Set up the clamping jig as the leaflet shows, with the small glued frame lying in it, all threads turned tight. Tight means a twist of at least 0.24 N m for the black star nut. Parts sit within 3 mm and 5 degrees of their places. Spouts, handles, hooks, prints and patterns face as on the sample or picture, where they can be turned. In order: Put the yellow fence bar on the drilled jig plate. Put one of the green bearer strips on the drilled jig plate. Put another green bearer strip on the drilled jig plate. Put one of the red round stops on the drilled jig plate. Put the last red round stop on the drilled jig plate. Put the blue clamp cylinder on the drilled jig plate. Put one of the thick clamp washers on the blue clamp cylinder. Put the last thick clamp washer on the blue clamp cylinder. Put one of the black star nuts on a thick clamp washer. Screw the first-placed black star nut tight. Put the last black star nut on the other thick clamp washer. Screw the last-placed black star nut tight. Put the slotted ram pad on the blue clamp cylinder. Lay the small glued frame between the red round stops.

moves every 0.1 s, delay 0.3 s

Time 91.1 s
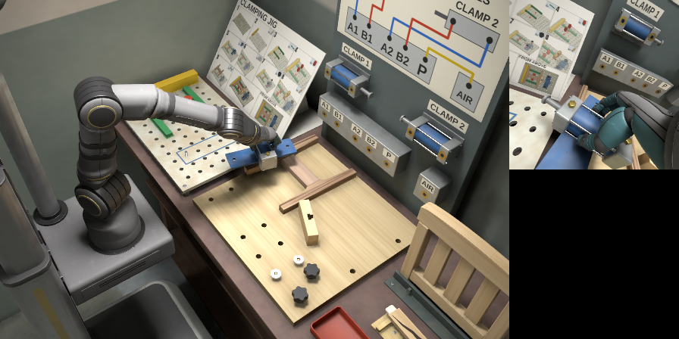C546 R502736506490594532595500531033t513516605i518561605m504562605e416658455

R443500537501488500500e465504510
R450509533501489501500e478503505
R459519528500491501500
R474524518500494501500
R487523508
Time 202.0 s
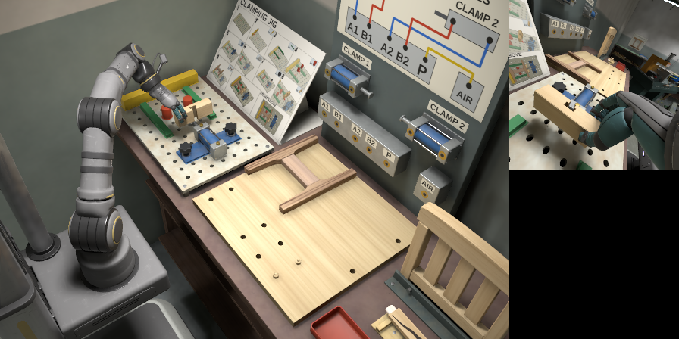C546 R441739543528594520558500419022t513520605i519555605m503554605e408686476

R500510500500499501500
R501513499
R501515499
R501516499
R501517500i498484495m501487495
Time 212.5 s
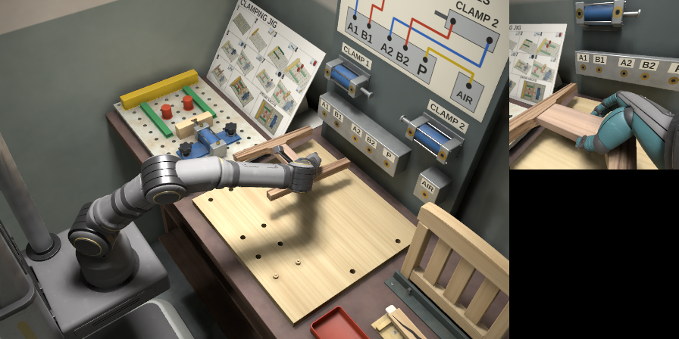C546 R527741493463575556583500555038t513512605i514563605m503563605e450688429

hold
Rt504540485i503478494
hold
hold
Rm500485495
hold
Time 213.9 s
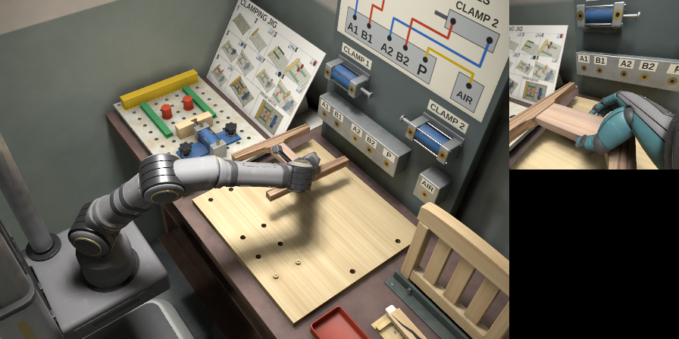C546 R526740492463575556583500555038t514513605i518563606m503563606e450688429

R456479538
R451486542499499500500
R450493544499499499500
R449497544
R449499544499499499500
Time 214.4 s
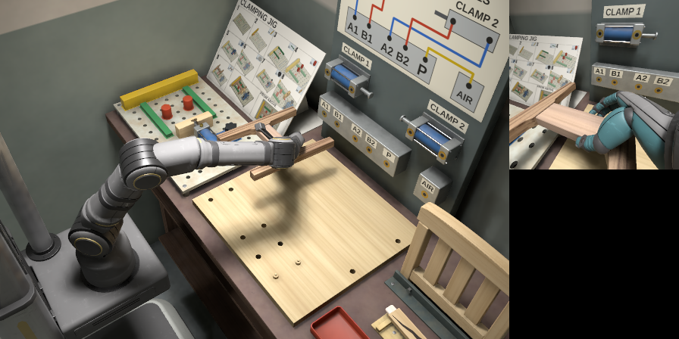C546 R514730503463575555583500555038t514513605i518563606m503563606e441680432

R449499544
R450499544499499500500
R449499544499500500500
R449499544498500499500
R449499544
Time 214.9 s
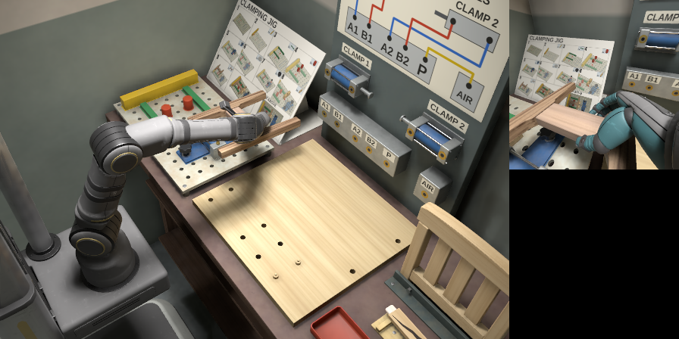C546 R492729522464576554583500556038t514513605i518563606m503563605e428674437

R450499544499499499500
R450499544
R449499544499499500500
R449499544
R450501544499500499500
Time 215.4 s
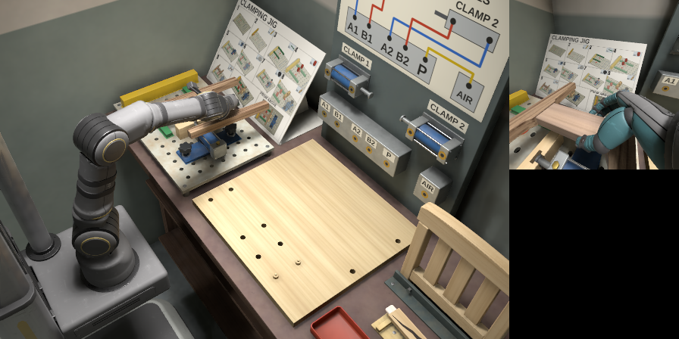C546 R470729540464578552582500557038t514513605i518563606m503563606e420672441

R451503544
R453508541500500499500
R458513536
R471517525500499500500
R485517513
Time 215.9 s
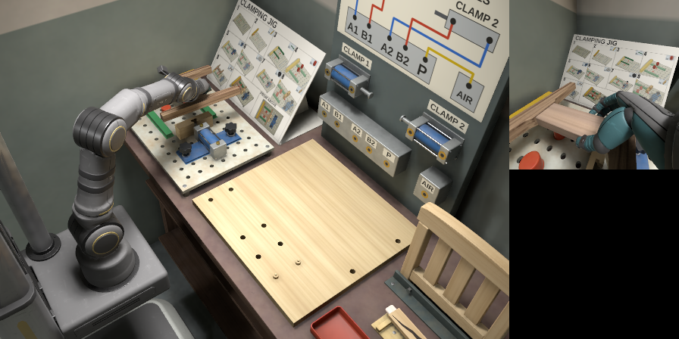C546 R448730559465579550582500557038t514513605i518563606m503563606e417672447

R495513504
hold
R500503499
hold
hold
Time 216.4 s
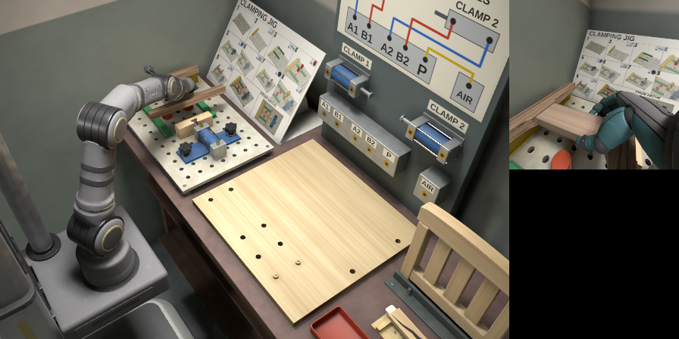C546 R439737567465580549581500558038t514513605i518563606m503563606e416675455

hold
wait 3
R502498499
hold
hold
R501499499
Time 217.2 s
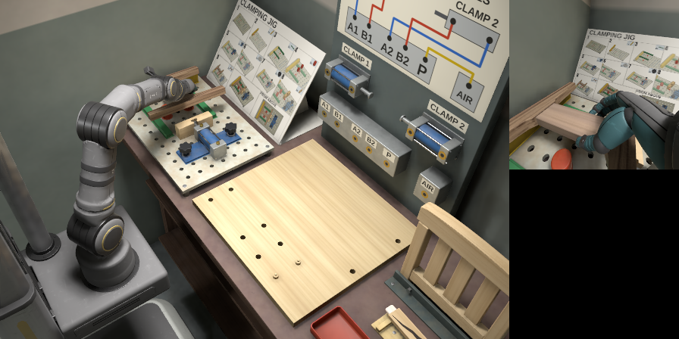C546 R438737567465580549581500558038t514513605i518563606m503563606e416675456

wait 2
R500501500500499498500
R499503501500499497500
R499506501
R500508500500499499500
R501511499
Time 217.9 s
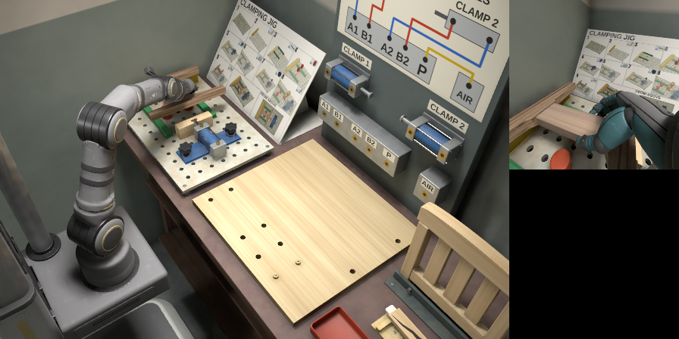C546 R439737567465580549581500558038t514513605i518563606m503563606e416675456

R501514499
R500516499
R500517499
R501517499
R501516500
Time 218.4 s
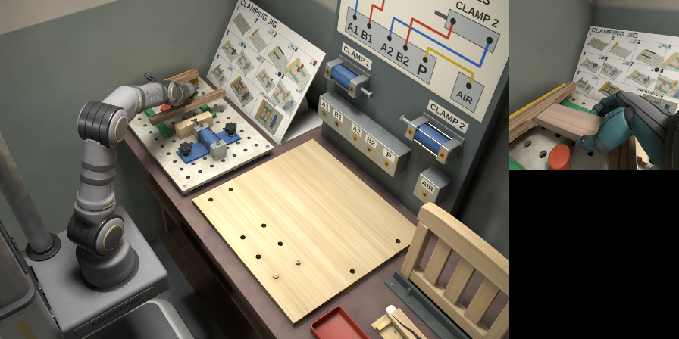C546 R439742567466581549581498559038t514513605i518563606m503563606e416675457

R501511500
hold
R500501499
hold
hold
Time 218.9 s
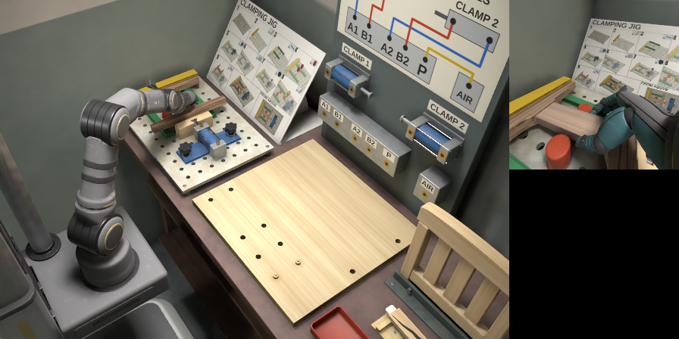C546 R439749568466581549581498559038t514513605i518563606m503563606e416677460

hold
R501503499
R501506498
R501509498
R501508498
R501506499
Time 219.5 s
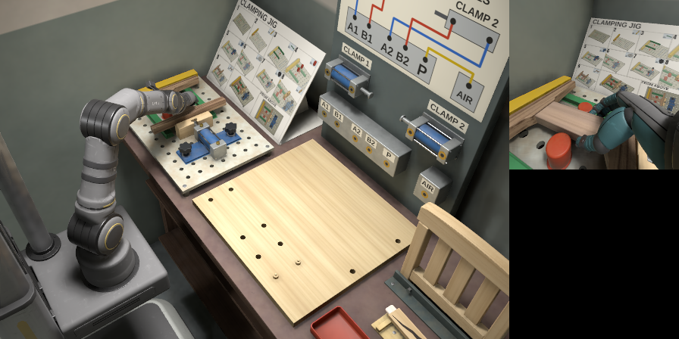C546 R438750567466581549581498559038t514513605i518563606m503563606e416677460

hold
R501501500499500500500
hold
hold
hold
